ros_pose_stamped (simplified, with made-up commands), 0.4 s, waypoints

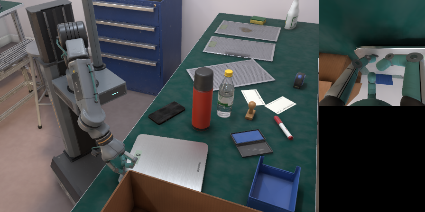R 688 -145 865, 47 19 -86, -7 98 17, 12, tips 0 3 145, 16 10 109, -17 9 108. Camera 1374 -507 1745, -64 49 -60, 63 78 -3
pose: {position: {x: 0.6881, y: -0.1449, z: 0.8652}, orientation: {x: -0.015, y: 0.965, z: 0.093, w: 0.246}}
gripper: {position: 0.0116}
thumb: {thumb_x: 0.0000, thumb_y: 0.0033, thumb_z: 0.1446}
index: {index_x: 0.0162, index_y: 0.0097, index_z: 0.1086}
middle: {middle_x: -0.0167, middle_y: 0.0095, middle_z: 0.1079}

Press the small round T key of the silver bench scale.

pose: {position: {x: 0.6661, y: -0.1215, z: 0.8859}, orientation: {x: -0.015, y: 0.967, z: 0.094, w: 0.238}}
gripper: {position: 0.0131}
thumb: {thumb_x: 0.0000, thumb_y: -0.0061, thumb_z: 0.1499}
index: {index_x: 0.0162, index_y: 0.0098, index_z: 0.1085}
middle: {middle_x: -0.0159, middle_y: 0.0089, middle_z: 0.1084}
